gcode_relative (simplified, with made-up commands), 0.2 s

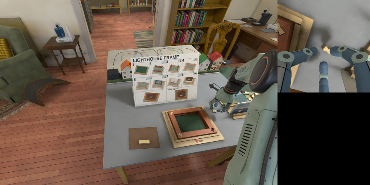R 423 -357 50, 0 2 -100, -13 -99 -2, 28, tips 0 -22 146, 19 11 147, -19 11 146. Base. Camera 53 197 659, 69 -11 -72, -17 -99 0

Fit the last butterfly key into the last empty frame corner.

G91 G1 X0.7 Y-2.3 Z-5.2 A-0.7 B-0.4 C-3.3 S28.0
